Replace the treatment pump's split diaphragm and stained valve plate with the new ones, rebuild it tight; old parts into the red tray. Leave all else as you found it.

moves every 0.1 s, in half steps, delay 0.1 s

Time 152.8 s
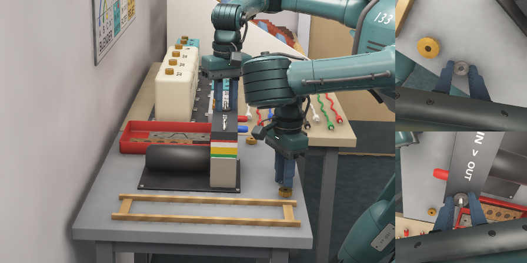C521 R518624615500600500409500458025e549566683 L551659587500600500461500592025e531579519

hold
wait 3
R500502500500498500516
hold
hold
hold
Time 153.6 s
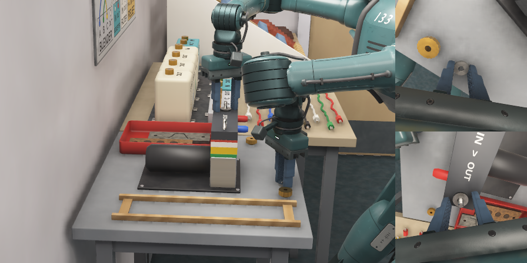C521 R518624615500600500410500457040e549566683 L551659587500600500461500592024e531579519

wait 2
R502492500
R502474500
R500454502500496500500
R502442506500486500500
R511450519498474500500
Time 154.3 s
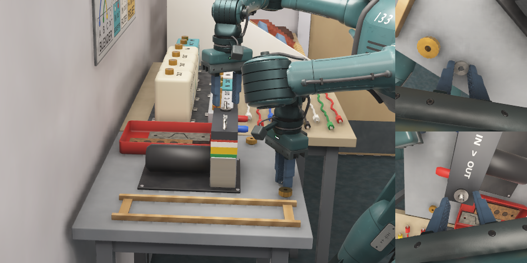C521 R518619615500600500410500456041e549564683 L551659588500600500461500592024e531579519

R520476537500468500500
R526502547500466500500 L500490500
R528520549500464500500e536508544 L500474500
R526532549500462500500 L498450500
R524536547500464500500 L498426502e498452492
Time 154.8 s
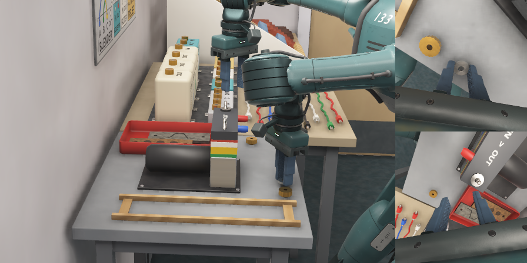C521 R524614624500600500427500432041e557563692 L551656587500600500461500592024e531578519

R524540543500464500500 L492410500500502500500e502442490
R524542543500464500500 L480406497e505440484
R524542543502464500500 L468408496500504500500e507448478
R522542541502462500500 L454410494
R522544539500462500500 L442420493500504500500
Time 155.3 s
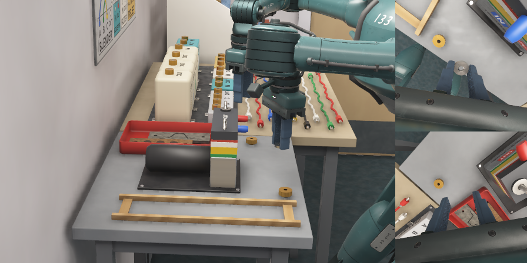C521 R530625637500600500454500411041e567568703 L547633587500600500463500593024e532564514

R520546539500464500500 L431428491
R520546537500464500500 L423438490500502500500
R520548535500464500500 L415448486500502500500
R518546531500466500500 L417466486500504502500
R513542525500470500500 L427486490
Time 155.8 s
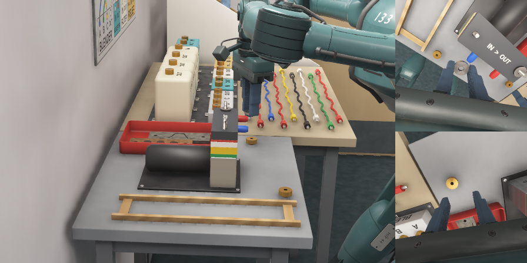C521 R536638647500600500488500401041e578573709 L528614584501600500465500594024e534556509

R509530516500480500500 L450508492
R504514508502492500500 L476526495498500500500
L492526498
R500498498500500500500
hold
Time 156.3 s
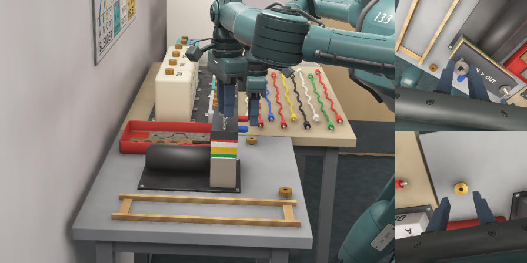C521 R538644651500600500504500400041e581576711 L517615583500600500466500594024e533558509

hold
hold
L500502502
L500504502
L500510500
L500512500
